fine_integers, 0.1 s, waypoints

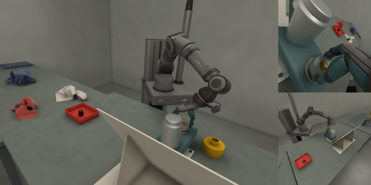R 507 -44 948, 0 0 -100, -42 -91 0, 48, tips 13 7 105, 18 68 105, 3 68 105. Base. Camera 1006 -305 1308, -91 13 -38, 13 99 3
50715,-4393,94794,-30651,6780,18,4847,1279,711,10465,1777,6792,10509,335,6843,10512,0,0,0

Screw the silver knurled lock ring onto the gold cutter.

50521,-4376,94793,-30669,6649,40,3409,1354,1703,10464,1784,6282,10507,342,6440,10510,0,27,4
